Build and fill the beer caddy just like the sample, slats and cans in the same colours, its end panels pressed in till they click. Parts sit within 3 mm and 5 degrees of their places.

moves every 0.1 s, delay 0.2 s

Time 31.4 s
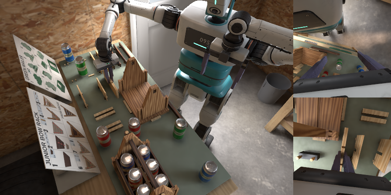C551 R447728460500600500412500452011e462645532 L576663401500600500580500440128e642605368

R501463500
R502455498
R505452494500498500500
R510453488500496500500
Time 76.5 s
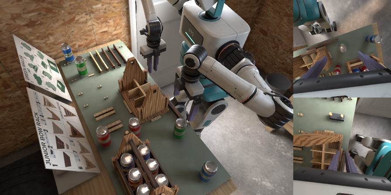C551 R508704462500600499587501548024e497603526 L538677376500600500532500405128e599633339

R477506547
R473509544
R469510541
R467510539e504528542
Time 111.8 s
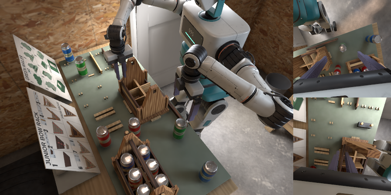C551 R466697442500600499588501548024e487623515 L538677376500600500532500405128e599633339

R470509542
R470515541
R470518541
R471519540
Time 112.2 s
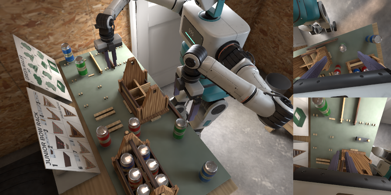C551 R452697461500600499588500548024e485625529 L538677376500600500532500405128e599633339

R471520540e499510519
R471519540
R471519540
R470519540
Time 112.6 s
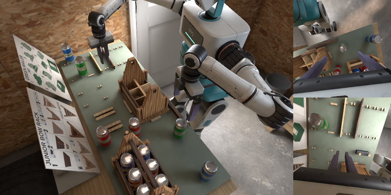C551 R439705480500600499588500548024e484630540 L538677376500600500532500405128e599633339

R470520540
R471520539
R473521537
R476523533
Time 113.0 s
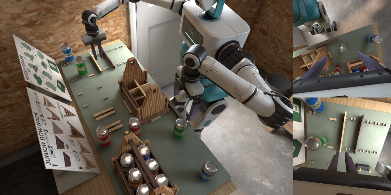C551 R426714498500600499588500548024e484637545 L538677376500600500532500405128e599633339

R484523522
R492520509
R497512502
hold
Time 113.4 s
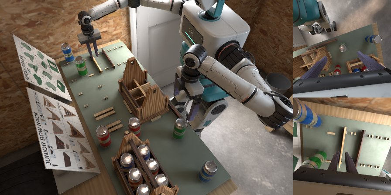C551 R416724512501600499588500548024e483644545 L538677376500600500532500405128e599633339

hold
hold
R500506500
R501513500501500500500
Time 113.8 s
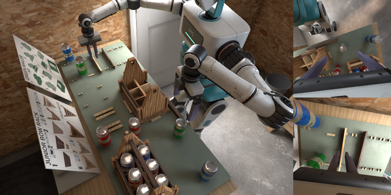C551 R416727513500600499588500548024e483646544 L538677376500600500532500405128e599633339

R501518500
R501519500500500500500
R501517500
R500513500
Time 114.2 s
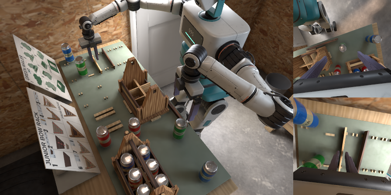C551 R416732513500600500588500548024e482648544 L538677376500600500532500405128e599633339

R500507500
hold
hold
R500500500500501500476
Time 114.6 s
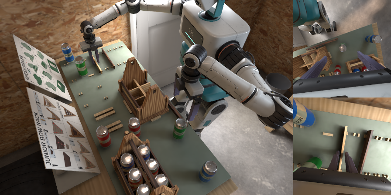C551 R416738513500600500588500548024e482651543 L538677376500600500532500405128e599633339

hold
hold
hold
hold
hold
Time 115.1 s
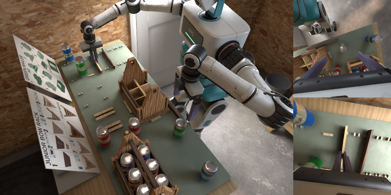C551 R416738512500600500588500548007e482651543 L538677376500600500532500405128e599633339

R500500501500500500500
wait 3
R500490500
R502479500
R511469497
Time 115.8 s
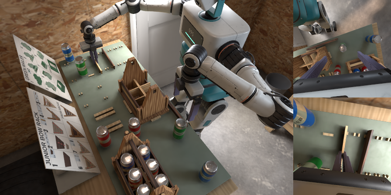C551 R416737513500600500588500548007e482651543 L538677376500600500532500405128e599633339

R521465493
R532466490e509472525
R540470488e511472524
R544473486e512479523
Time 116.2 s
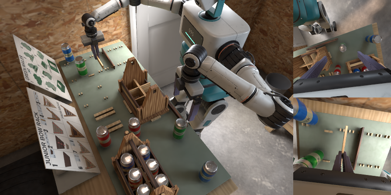C551 R422724511499600500588501548007e484643550 L538677376500600500532500405128e599633339

R545474486e511484519
R544474486e511484516
R545475486
R545475485
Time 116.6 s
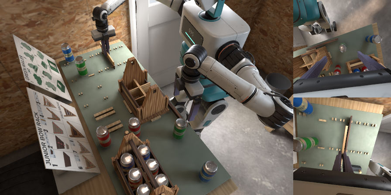C551 R442712505499600500588501548007e490633560 L538677376500600500532500405128e599634339

R545475485
R545474485
R545474485
R544475485
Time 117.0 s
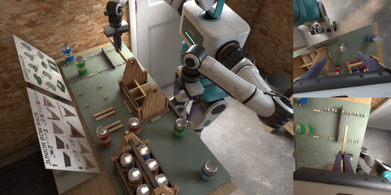C551 R461700498499600500588501548007e494627565 L538677376500600500532500405128e599633339

R544475485e506482496
R545475484
R544475482
R541478476
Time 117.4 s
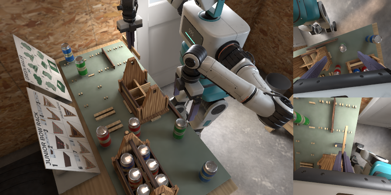C551 R481689492499600500588501548007e497620565 L538677376500600500532500405128e599633339

R538482469
R532487460
R526492454
R521496451e498484450
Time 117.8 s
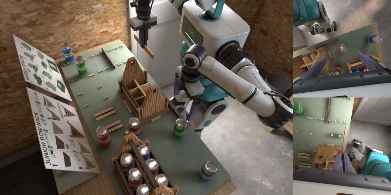C551 R499680480499600500588501548007e498611557 L538677376500600500532500405128e599633339

R517500450499499499500e500489449
R514505450500499497500
R513513452501500494500
R511527461501500494500
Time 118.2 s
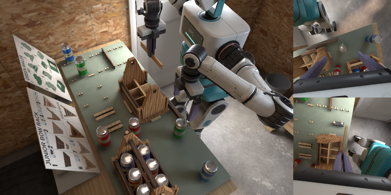C551 R507679458501600501587499548007e497604534 L538677376500600500532500405128e599633339

R508539473501500494500
R504546485501500494500
R501547494501500495500
R500538499500500497500
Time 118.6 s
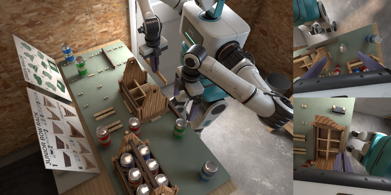C551 R512692443510599504587489548007e494610514 L538677376500600500532500405128e599633339

R499526500500500499500
R499513500
hold
hold
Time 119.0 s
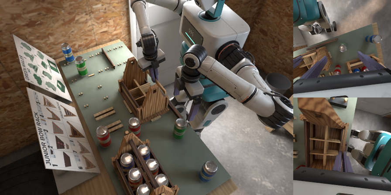C551 R512707442515599505586485548007e490619510 L538677376500600500531500405128e599633339

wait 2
R500503501
R499506501
R499506500
R499504500
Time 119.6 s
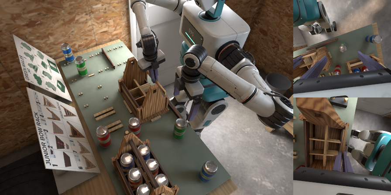C551 R512708442514599505586485548007e490620510 L538677376500600500532500405128e599633339

R499503499500499500500
R498502499500498500500
R498502501
R498503502
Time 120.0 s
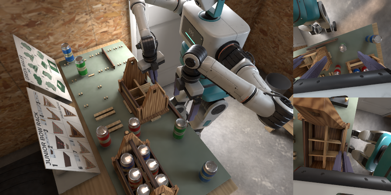C551 R511710442514599506586485548007e490621509 L538677376500600500532500405128e599633339

R498503501500501501500
R497502500500502503500
R499502500498501506500
R499502500496500509500
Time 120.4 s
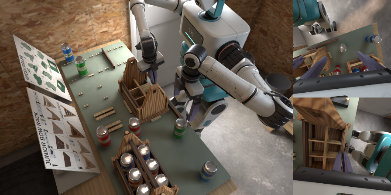C551 R511711443514599506586485548007e490621509 L538677376500600500532500405128e599633339

R500502500496500509500
R500502499497500506500
R500501499498500503500
hold
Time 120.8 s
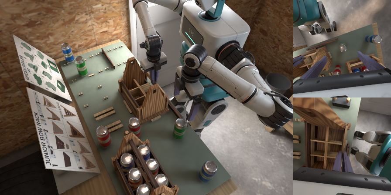C551 R511712443503600501588497548007e492617510 L538677376500600500532500405128e599633339

hold
R500512500
R500525500
R500530500e500508488
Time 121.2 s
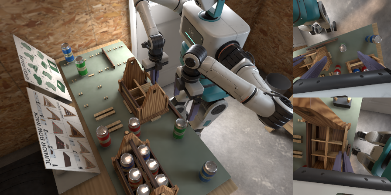C551 R511712442500600500588500548007e492616509 L538677376500600500532500405128e599633339

R500527500e503502487
R500518500e504500490
R500509500e502500495
hold
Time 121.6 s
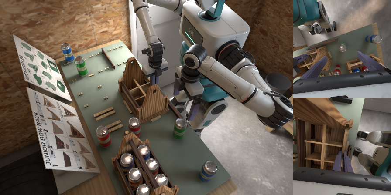C551 R511724442500600500588500548007e492618505 L538677376500600500532500405128e599633339

R500501500500500500500
hold
hold
R500501500500500500517
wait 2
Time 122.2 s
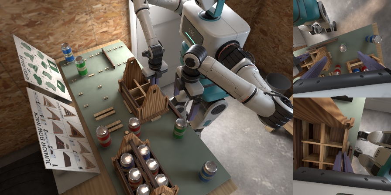C551 R511726442500600500588500548007e493618504 L538677376500600500532500405128e599633339

R500501500
hold
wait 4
R500488500
R500474501
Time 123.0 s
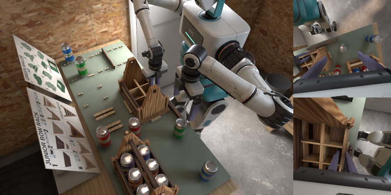C551 R511726442500600500588500548024e493619503 L538677376500600500532500405128e599633339

R499463509
R499460519
R498468533
R497480545
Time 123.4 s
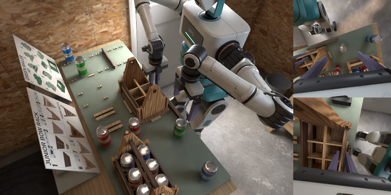C551 R511716444500600499588500548024e494613508 L538677376500600500532500405128e599633339

R496490551
R495498553
R491502553
R484503551
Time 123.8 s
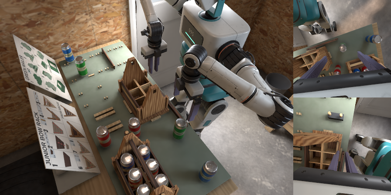C551 R510706462500600499588501548024e494607529 L538677376500600500532500405128e599633339

R476505546
R468507541
R460509534
R455510528
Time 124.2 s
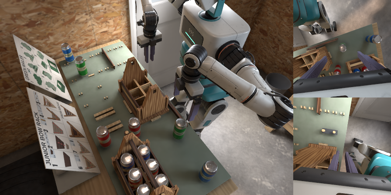C551 R503707484500600499588501548024e497611554 L538677376500600500532500405128e599633339

R452510525e501523521
R451510524e499528519
R452510525e499526515
R452510525
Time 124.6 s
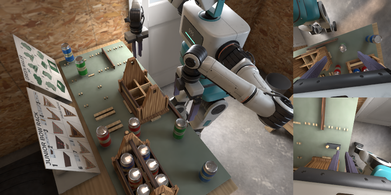C551 R485711498501600499587500548024e499620569 L538677376500600500532500405128e599633339

R452510524
R453510523
R453510523
R452510523
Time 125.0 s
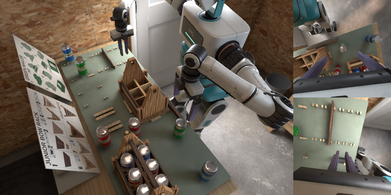C551 R464715509501600499587500548024e498629573 L538677376500600500532500405128e599633339

R454512522
R459515520
R473519513
R487519505
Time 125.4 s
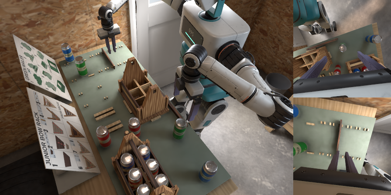C551 R443720520501600499587499548024e495634570 L538677376500600500532500405128e599633339

R495511501
R498503499
hold
hold
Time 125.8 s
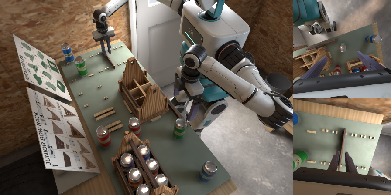C551 R436727524501600500587500548024e492638568 L538677376500600500532500405128e599633339

R500507499
R500514499
R500518500
R500518500
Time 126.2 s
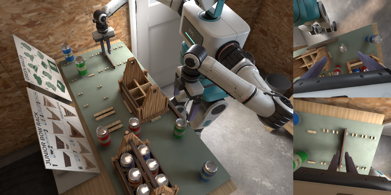C551 R435728523500600500588500548024e492638567 L538677376500600500532500405128e599633339

R500516500
R500513500e498509499
R500508500e499507500
Re500503501
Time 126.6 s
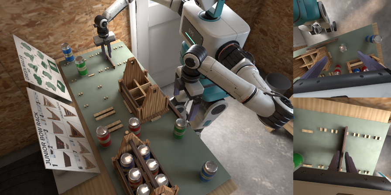C551 R435736523500600500588500548024e491641566 L538677376500600500532500405128e599633339

hold
R500499500500501500476
hold
hold
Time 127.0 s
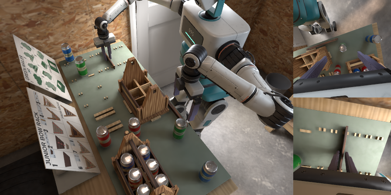C551 R435738523500600500588500548024e491643566 L538677376500600500532500405128e599633339

hold
hold
hold
hold
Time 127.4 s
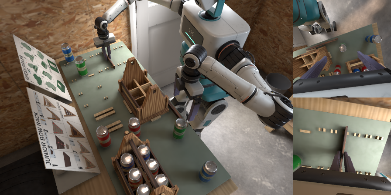C551 R435738523500600500588500548008e491643566 L538677376500600500532500405128e599633339

hold
R500491500
R502480499
R510472495
R520469490
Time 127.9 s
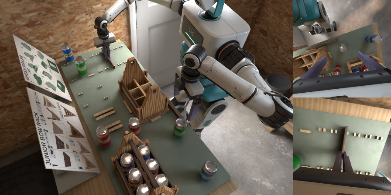C551 R435736523500600500588500548007e491643567 L538677376500600500532500405128e599633339

R530472485
R538477481
R542481479
R543482479
